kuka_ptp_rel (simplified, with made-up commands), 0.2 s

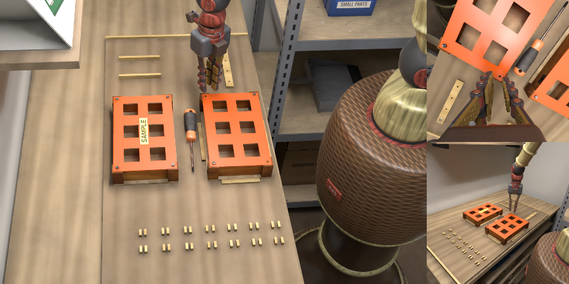R joints 46 9 36 98 0 37 -146, 380 -368 115, 0 0 -100, 99 17 0, 16. Torso joints 299. Base. Camera 978 623 1208, -35 -55 -75, -87 48 5

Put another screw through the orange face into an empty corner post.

PTP_REL {A1 0.64, A2 0.28, A3 -0.49, A4 -0.64, A5 -0.14, A6 1.16, A7 19.64}
GRIP(16.3)
